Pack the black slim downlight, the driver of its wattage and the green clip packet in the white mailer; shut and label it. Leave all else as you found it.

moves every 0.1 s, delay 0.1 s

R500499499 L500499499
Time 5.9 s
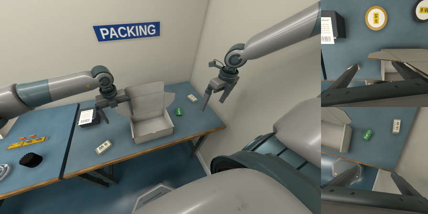C548 R566610353500600500590500543129e615486311 L438626344500600500590500543128e372555290

L501496495
L503491488
L508479484
L514465484
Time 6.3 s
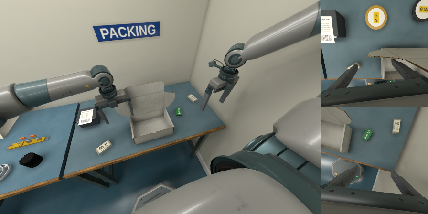C548 R566609353500600500590500543129e615486311 L438625342500600500590500543128e372554290

L519452490
L523443499
L524439507
L525437513
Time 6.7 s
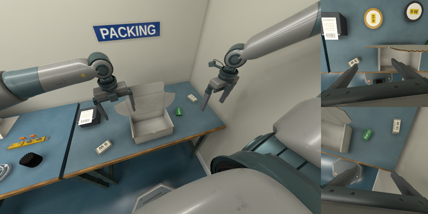C548 R566610353500600500590500543129e615486311 L444610340500600500590500543128e374547292

L526439518
L527441522
L528447529
L528454538
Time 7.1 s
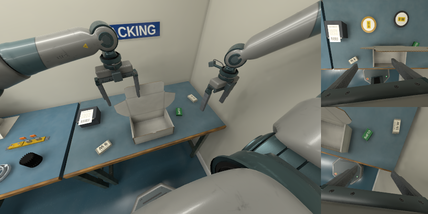C548 R566609353500600500590500543129e615486311 L453590347500600499590500543128e383535297

L527466546
L526477551
L522488547
L517496538
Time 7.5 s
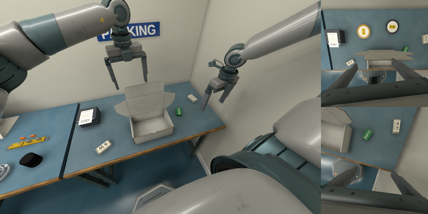C548 R566609353500600500590500543129e615486311 L462579362500600499590500543128e399527304

L510500525
hold
L501500505
hold
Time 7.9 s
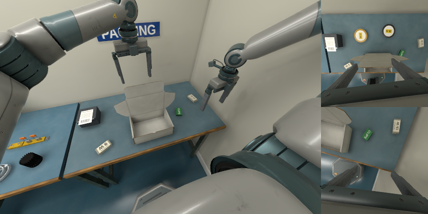C548 R566609353500600500590500543129e615486311 L465579370500600499590500543128e411527307

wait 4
L500499498
hold
hold
hold
B500501501
B501507506
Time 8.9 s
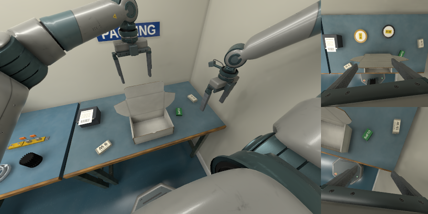C548 R566609353500600500590500543129e615486311 L465579371500600500590500543128e411527307

L500499498 B504517514
B506529523
B508539532
B509549540
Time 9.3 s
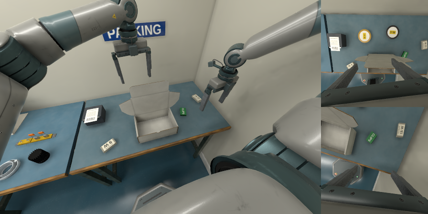C548 R564610353499600499590501543129e611486311 L464578370499600499590501543128e407527306

L497498497 B510556545
B511561549
B511563552
B511563553
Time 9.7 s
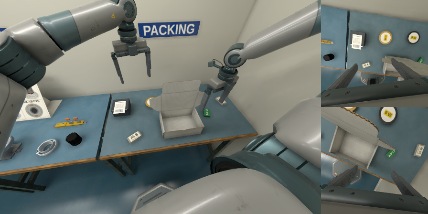C548 R565609352500600500590500543129e614485311 L464579370500600500590500543128e409527306

B510562551
B510559549
B509553544
R501499498 B509546538
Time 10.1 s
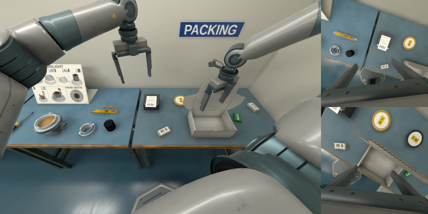C548 R566609352500600499590500543129e615486310 L465579370500600500590500543128e410527307

B507537531
B505526522
B503514513
hold
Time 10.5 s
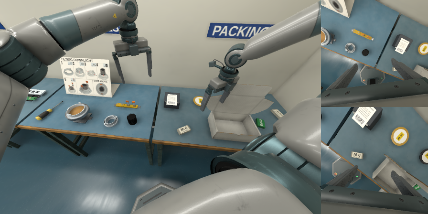C548 R566609353500600500590500543129e616486311 L466578370501600500590500543128e412527307

hold
hold
hold
hold
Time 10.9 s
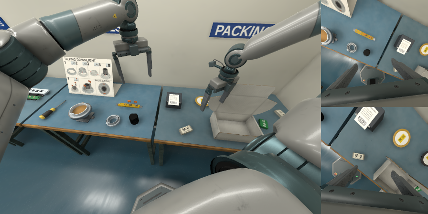C548 R565610353500600500590501543129e614486311 L465578370500600500590500543128e409527307

hold
hold
hold
hold
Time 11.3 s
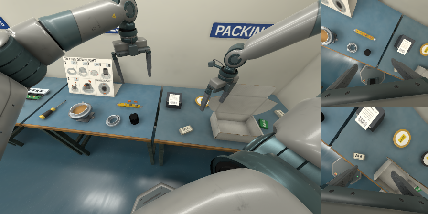C548 R565609353500600500590500543129e615486311 L465578370500600500590500543128e410527307

hold
hold
hold
R499500498 L499501498
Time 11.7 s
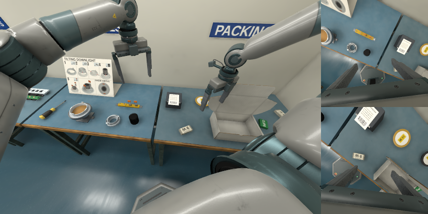C548 R565610353500600500590500543129e614486311 L465578370500600500590500543128e410527307

R500506499e500509503 L500506498e503509501
R500515499e500518503 L500515498e503517501
R500523499e500526503 L500523499e503524501
R500525499e500528502 L500525499e503527501
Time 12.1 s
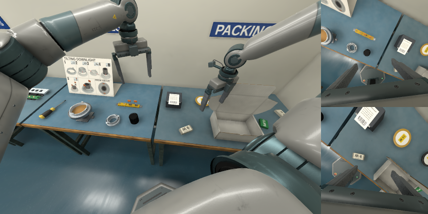C548 R565610353500600500590500543129e614486311 L465579370500600500590500543128e410527307

R500521499e500525501 L499521499e503524501
R499513498e500517501 L499513498
R499505498
hold
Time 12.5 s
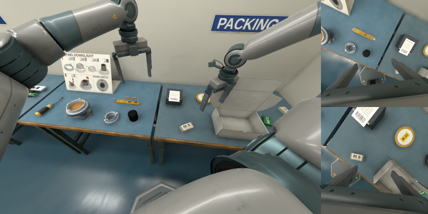C548 R565610353500600500590500543129e614486311 L465579370500600500590500543128e410527307

hold
hold
hold
L500499498
R499496499500501500500
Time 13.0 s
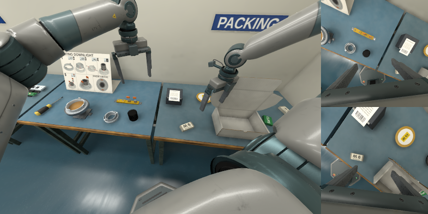C548 R565610353500600500590500543129e614486311 L465579370500600500590500543128e410527307

R496489501501503500500
R491477504502507499500
R486464508503512499500e490484492
R486455516504516498500e493487492
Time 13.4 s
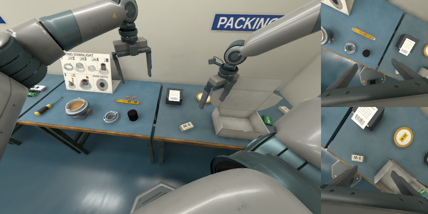C548 R564606354500600501592499539129e613484310 L465578370500600500590500543128e410527307

R492454528505519498500e494491495
R502460540506520498500e500502502
R511470548506522498500e499505508
R520479554506522498500e496506513
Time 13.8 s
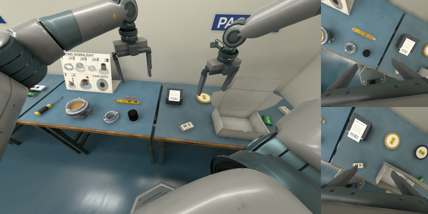C548 R562592364503600506598496519129e612480308 L465578370500600500590500543128e410527307

R528486557506523498500e491504517
R536493556506523498500e491505518
R543502551507522498500e494508518
R547511543507522497500
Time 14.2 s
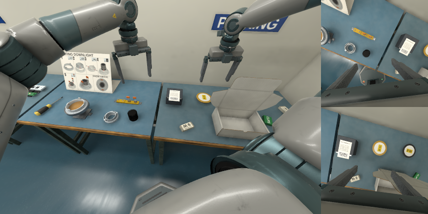C548 R571588382507599510599494492129e610482311 L465578370500600500590500543128e410527307

R549518535507522497500
R551523528507523497500
R553527523507523497500
R555532520507523497500e501516516
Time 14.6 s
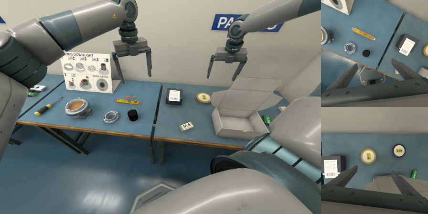C548 R587594395513598515594492466129e610486316 L465579370500600500590500543128e410527307

R557535517507523497500e501518517
R558536515507523497500e502520518
R557536514507523497500e502523519
R555534513506523497500e501524520
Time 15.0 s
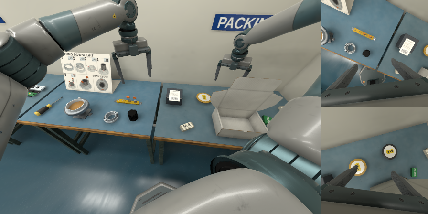C548 R606606401520596517581493442129e611491320 L465579370500600500590500543128e410527307

R553533512506522497500e502526520
R553533512506520498500e504530520
R555535513506519498500
R556536513505518498500
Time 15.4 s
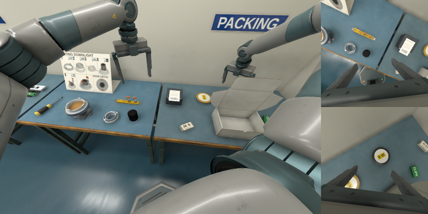C548 R624617406527595517564496424129e612499326 L465579370500600500590500543128e409527307

R556536513505518498500
R550531511505517498500
R539524508505514498500
R525514504504509498500
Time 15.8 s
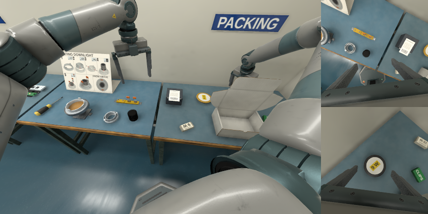C548 R641629410532594516547499412129e615512331 L465579370500600500590500543128e409527307

R513506501
R505501500501502499500
hold
hold
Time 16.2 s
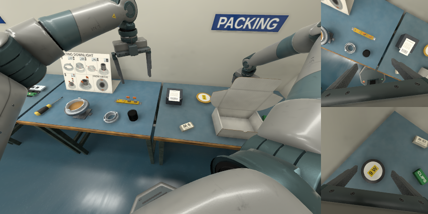C548 R646632411534593516542500409129e616517333 L465578370500600500590500543128e409527307

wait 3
R499497498
R498496497
hold
hold
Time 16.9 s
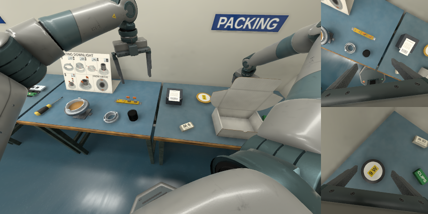C548 R646632411534593516542500409129e616517333 L465579370500600500590500543128e409527307

hold
hold
R499508499e495508508
R499518500
R499531501
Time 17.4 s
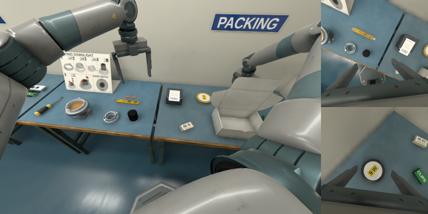C548 R646632411534593516542500409129e616516333 L465578370500600500590500543128e409527307

R499538501
R499538500
R500532498
R500520498
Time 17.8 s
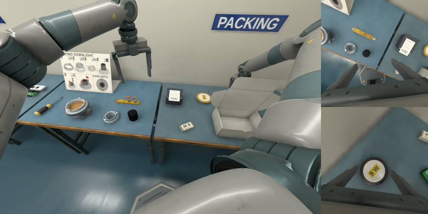C548 R646644412534593515542500409129e614524338 L465578370500600500590500543128e409527307

hold
R499502498
R499500498500499500486
R499498498
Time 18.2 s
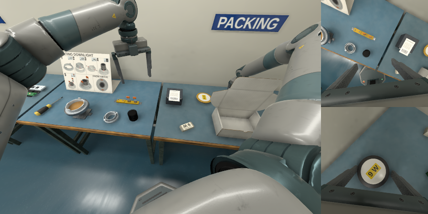C548 R646649412534593516542500409129e614528339 L465578370500600500590500543128e409527307

hold
hold
hold
hold
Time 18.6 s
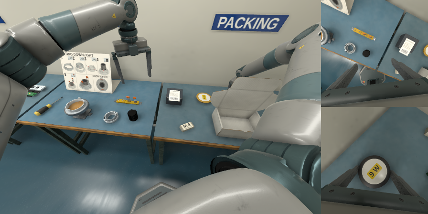C548 R646650412534593516543500409120e614528339 L465578370500600500590500543128e409527307

R500491497
R500482497
R502468496e502482492
R506455493500499499500e505473485
R514446487500496499500e510467478
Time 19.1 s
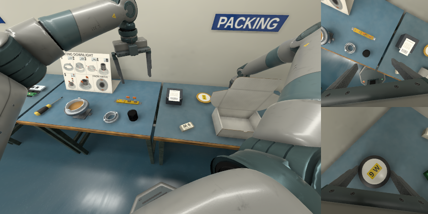C548 R646646411534593516543500409120e614525337 L465578370500600500590500543128e409527306

R523444480500493500500e517466469
R530444475500492500500e523469461
R533445473500491500500e524472457
R534445471500490500500e523474456
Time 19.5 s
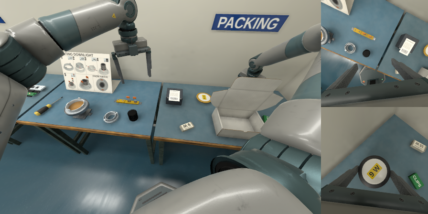C548 R652628407533593519548501412120e620512327 L465578370500600499590500543128e409527307

R534444471499490499500
R532444469499489499500
R530445466500490499500
R524450458500490500500
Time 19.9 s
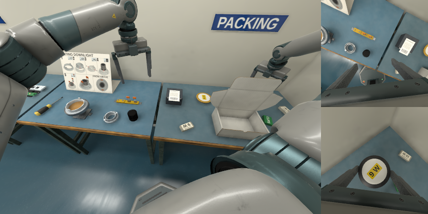C548 R663610398530593522558500419120e627503311 L465578370500600499590500543128e409527307

R517455450500490500500
R508462442499489500500e506471442
R501468437499488499500e502471439
R494474434499487500500e500473437
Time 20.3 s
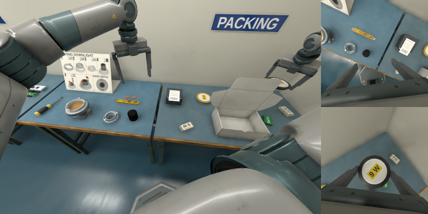C548 R670595384527593526568501427120e631493292 L465579370500600499590500543128e409527307

R489479432500488500500 L499499499
R485484431500488500500
R481488431499489500500
R477492433499488500500
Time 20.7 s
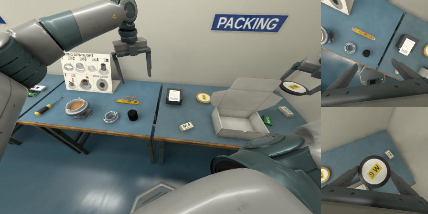C548 R668588362524592530578500437120e630484270 L465579370500600499590500543128e409527307

R472496435499488500500
R469501445499488500500
R468506456499489501500e501510450
R467509465499490501500e515533446
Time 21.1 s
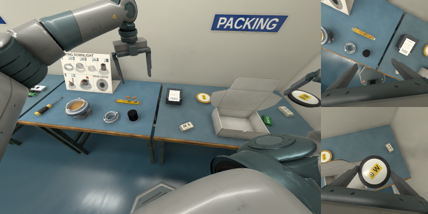C548 R660587342520592533586500448120e627480249 L465579371500600500590500543128e409527307

R462516476500489501500e520539456
R455524485500488500500e516528478
R448532498500488500500e513515507
R444537510500488500500e514510528
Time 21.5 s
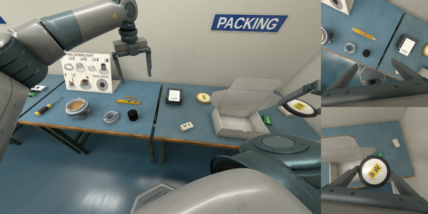C547 R648592333515593534591500459120e631489234 L465578371500600500590500543128e409527308

R444540518500488500500e518514541
R445541522500488500500e522522545
R446541522500489501500e525531547
R447540522501490501500
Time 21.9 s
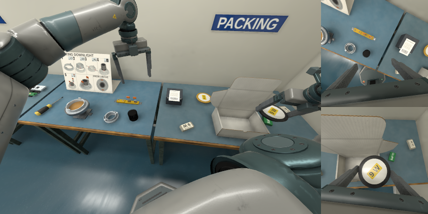C548 R630605337511593536596499472120e637494244 L465579371500600500590500543128e410527307

R449538521501491501500
R452535520501492500500
R460529516500493500500
R471520512500495500500
